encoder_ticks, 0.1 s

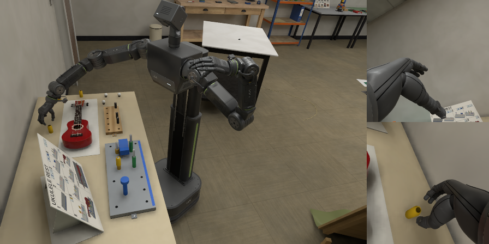R joints 64 50 -86 55 87 -31 -2, 638 -402 898, 0 0 -100, 99 12 0, 38, tips 12 14 104, 19 64 106, 5 65 105, -8 34 55, -18 33 50. L joints -1 63 74 120 115 -74 19, 312 382 1432, 56 -63 -53, -66 4 -75, 81, tips 13 10 103, 18 -89 104, 3 -90 105, -11 -90 102, -24 -88 86. Torso joints 820. Base. Camera 1039 948 1844, -62 -52 -58, -69 72 9
2780,2613,1073,2675,3033,1697,2020,38,12,14,104,19,64,106,5,65,105,-8,34,55,-18,33,50,2042,2768,2892,3410,3358,1201,2265,81,13,10,103,18,-89,104,3,-90,105,-11,-90,102,-24,-88,86,820,0,0,2048

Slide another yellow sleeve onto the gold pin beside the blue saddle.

2776,2607,1075,2667,3037,1701,2015,39,12,14,104,19,64,106,5,65,105,-8,34,54,-18,33,50,2042,2768,2891,3410,3358,1201,2266,81,13,10,103,18,-89,104,3,-90,105,-11,-90,102,-24,-88,86,820,0,0,2048
